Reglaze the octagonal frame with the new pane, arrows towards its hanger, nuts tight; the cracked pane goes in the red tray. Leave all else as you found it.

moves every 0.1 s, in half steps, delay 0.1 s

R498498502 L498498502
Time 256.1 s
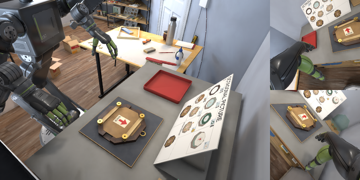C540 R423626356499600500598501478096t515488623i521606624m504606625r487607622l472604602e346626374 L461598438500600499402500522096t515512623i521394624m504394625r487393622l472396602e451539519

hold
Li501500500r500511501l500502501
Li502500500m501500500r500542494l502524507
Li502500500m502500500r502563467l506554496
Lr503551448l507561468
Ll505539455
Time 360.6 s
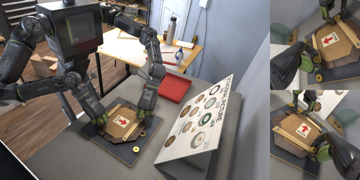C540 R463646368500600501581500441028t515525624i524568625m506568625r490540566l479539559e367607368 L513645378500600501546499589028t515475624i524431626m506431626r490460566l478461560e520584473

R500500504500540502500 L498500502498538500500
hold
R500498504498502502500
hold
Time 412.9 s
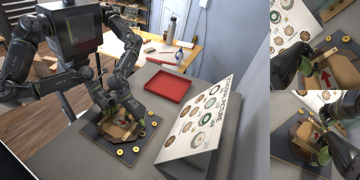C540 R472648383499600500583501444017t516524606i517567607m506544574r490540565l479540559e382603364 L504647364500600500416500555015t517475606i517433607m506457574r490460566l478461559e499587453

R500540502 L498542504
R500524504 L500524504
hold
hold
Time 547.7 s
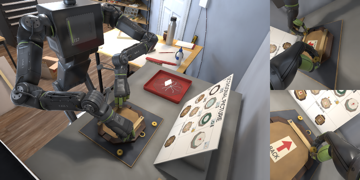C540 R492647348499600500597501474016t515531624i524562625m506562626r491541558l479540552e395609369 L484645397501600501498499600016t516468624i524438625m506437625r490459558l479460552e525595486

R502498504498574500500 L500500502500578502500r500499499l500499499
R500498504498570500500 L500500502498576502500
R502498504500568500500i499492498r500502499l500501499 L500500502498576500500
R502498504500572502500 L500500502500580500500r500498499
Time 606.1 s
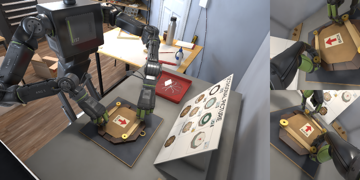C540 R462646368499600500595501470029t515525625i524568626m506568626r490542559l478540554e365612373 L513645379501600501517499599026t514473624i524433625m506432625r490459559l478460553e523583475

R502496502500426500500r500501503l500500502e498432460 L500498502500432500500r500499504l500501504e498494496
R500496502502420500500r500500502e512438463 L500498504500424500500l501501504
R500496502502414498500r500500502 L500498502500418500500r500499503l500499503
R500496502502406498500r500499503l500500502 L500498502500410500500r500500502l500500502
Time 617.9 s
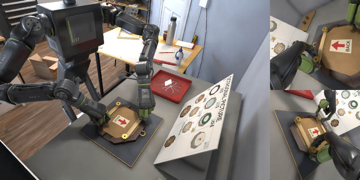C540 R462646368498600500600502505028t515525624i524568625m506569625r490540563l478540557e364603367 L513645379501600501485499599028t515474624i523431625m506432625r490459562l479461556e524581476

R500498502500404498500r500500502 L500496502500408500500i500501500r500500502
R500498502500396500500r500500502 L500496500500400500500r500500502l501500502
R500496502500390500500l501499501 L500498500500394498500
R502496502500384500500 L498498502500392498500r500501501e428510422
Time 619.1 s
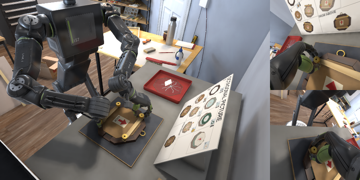C540 R462647368499600500477500597028t515525624i524568625m506569625r490540566l479539560e401596363 L512645379501600500403501476027t515474624i523432625m506432625r490460566l479461560e495586449

hold
Rt500501500i500499500m500499500
Rt500505500i500495500m500495500 Lt500496500i500504500m501504500
hold
Rt500505500i500495500m500495500 Li500504500m500504500
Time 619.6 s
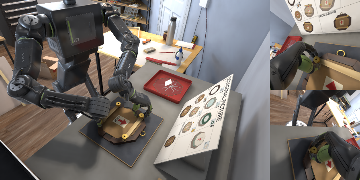C540 R462647367499600500477500597023t515528624i524566625m506566625r490540566l479539560e401596363 L512645378501600500403501476024t515473624i523434625m506434625r490460566l479461560e495586449

Rt500499500i500495500m500495500 Lt500497500i500504500m500504500
Rt500501500i499499500m500499500 Lt500497500i500499500m500504500
Rt501508498i499497499m500497498r500500499l500500499 Lt500501500i500501500m500499500
Rt501515496i499495498m500495497r500500497l500500497 Lt500494499i500503499m500502499r500500499l500500499
Rt502518494i499492497m500492496l501500497 Lt501488496i499507498m499505497r500500497l501500497
Rr500500497 Lt501489497
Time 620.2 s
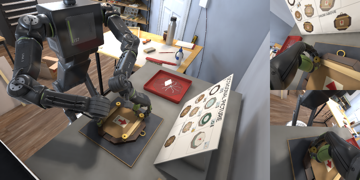C540 R462647367499600500477500597018t515530624i524563626m506563625r490540565l479539559e401596363 L512645379501600500403501476019t515471624i524436625m507437625r490460566l479461560e495586449

Ri498491497m499491497r500500497l501501497 Lt501489497i499507498m500506498r500500497
R500498504500518500500t502516495 L502498504500518500500r500500497l501500498
R500498504500546500500r500500497l500500498 L502498504500546500500m500505499l500500498
R500498504500578500500m500492497r500500497l500500498 L502498502500574500500r500500497l500500498e569494548
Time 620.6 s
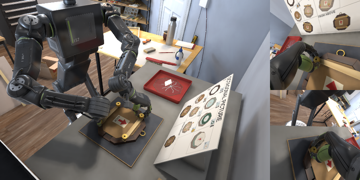C540 R462647367499600500482500598017t515531624i524563625m506562625r490540561l479540555e400596363 L512645378501600500402501481017t515469624i524437625m506438625r490460562l479461556e497587450

R500500504500602500500 L502498502500596500500t501489497r500500497l500500498
R500500504500616500500e394508497 L502498504500608500500t501488496m500505498l500499498
R500498502500620498500m500493497r500501498l500501498 L500500504500612502500t501486496i499507498m500506498r500499497l500499498
R500498502500612498500 L500500504500606502500t501484495i499508498m500506497l500499498e555488564
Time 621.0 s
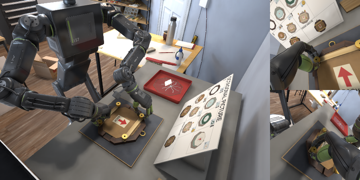C540 R462647368498600500550501587017t515531624i524562625m506562625r490540559l479540553e382599362 L513645378501600501411501545017t515469624i524437625m506439625r490460559l479460554e513585463

R500498504500602498500 L500498504500596502500l500499498
R500498504500592498500r499501499l500501499e447502510 L500500502500588502500i499509497r499499499e526480535
R502498504500582498500e468526521 L500500502500580502500t501486496i498510497m500507497l500499499
R502498504500576500500e485552531 L500500504498572502500
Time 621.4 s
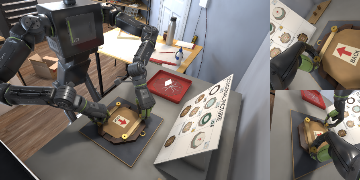C540 R462647368499600500596501529017t515531624i524562625m506562625r490541557l479541551e365598364 L513646378501600501463499593016t515468624i524436625m506438625r490459557l478459551e523582474

R502498504500572500500r500502499e502570538 L500500504498566502500r500498499
R502498504500570500500e513576544 L500500504500564502500
R500498504500572500500 L500500504500566500500
R500500504500572502500 L500500504500566500500
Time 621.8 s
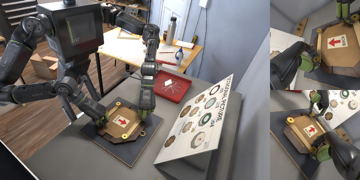C540 R462647368500600501597500475017t515531624i523562625m506562625r490543556l478542551e364611372 L513646378501600501513499599016t515468624i523436625m507438624r490457556l478458551e524581476

R502500504498570502500 L500500504500566500500
R502498504500562502500 L500500504500560500500
R500498504500550502500 L500500504500548500500
R500498504500528502500 L500498504500526500500
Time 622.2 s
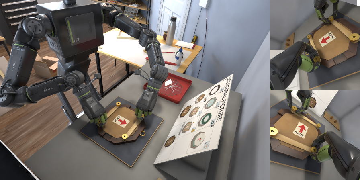C540 R462647368500600500573500432017t514531624i524562625m506562625r490543556l478542551e371620377 L513646378501600501556499583016t515468624i523436625m507438624r490457556l478458551e519586470

hold
L500498504500502500500
hold
hold
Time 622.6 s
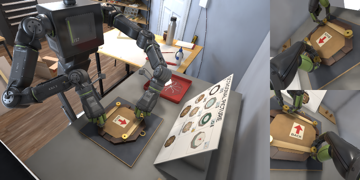C540 R463647368500600500564500423017t514531624i524562625m506562625r490543556l478542551e374622378 L513646378500600501566499575016t515469624i523436625m507438624r490457556l478458551e516587467

hold
Rt502515496i499493498 L499498506500498500500t501487496i499508498m499506498
R500498504500496500500t501507498i500497499m500497499 L497498506500496500500t501494498i500504499m500503499
R500498502500488500500t500499500i500501500m500501500 L497498506500488500500t500501500i500499500m500499500
R498498502500478500500t500497500i500503500m500503500 L498498504500478498500t500503500i500497500m501498500
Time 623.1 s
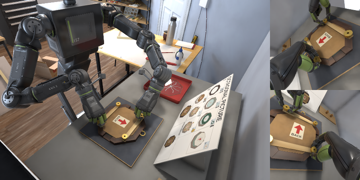C540 R463647368499600500565501424017t514531624i524562625m506562625r490543556l478542551e374621378 L513646379500600501565499576016t515468624i523436625m506438625r490457556l478458551e517587467

R498496502500458500500t500496500i500504500m500504500 L498496504500460498500t501504500i500496500m500496500e523490529
R498494502500440500500 L500494504500442498500t501503500
R498494502500430500500t500498500m500502500 L500494504498434500500i500499500
R500494502500428500500r500499502l500499501 L498496504498434500500
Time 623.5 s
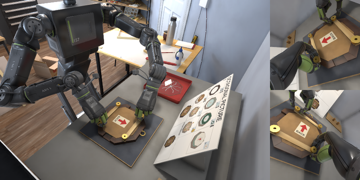C540 R462647368499600500584501446025t514527624i524566625m506566625r490543556l478542551e368616375 L513646379501600502541498591025t515473624i524433625m506434625r490457556l478458551e522585473

R500494502500430498500i500501500m500501500r500498506l500498505e483456474 L498496504498434502500r500501501l500500501e509488511
R500496502500430498500m500501500r500499504l500499504e492442465 L498496502500434502500e500506504
R500498502500424500500r500497504l501498504e503432458 L500498502500428500500r500500501
R500498500500416500500r500498504l501499504 L500496502498420500500
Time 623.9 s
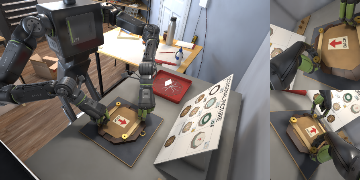C540 R462646368499600500600501496027t514526624i524568625m506568625r490541560l478540554e364606369 L513645379500600501493499600026t515473624i524433625m506433625r490458557l478458551e524582477

R500496500502410500500l501499504 L500496502498412500500t500501500m500499500r500500503l501502502
R500496502502400500500 L498498500500404500500i500499500r500500504l500501503
R500496502500392500500r500500502 L498498500500398498500r500502506l501502505e449510434
R500498502500386500500r500501501 L500498502500394498500r500501504
